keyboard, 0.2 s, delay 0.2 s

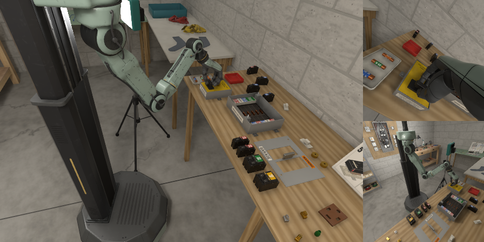R 195 650 1134, 0 100 0, 96 0 27, 15, tips 19 38 148, 27 72 150, 5 71 150, -16 72 146. Base. Camera 735, 3 65 76, 100 -4 0

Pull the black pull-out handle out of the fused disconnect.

> a1 x5 thumb 0 -1 0 middle 0 -2 0 ring 0 -2 0
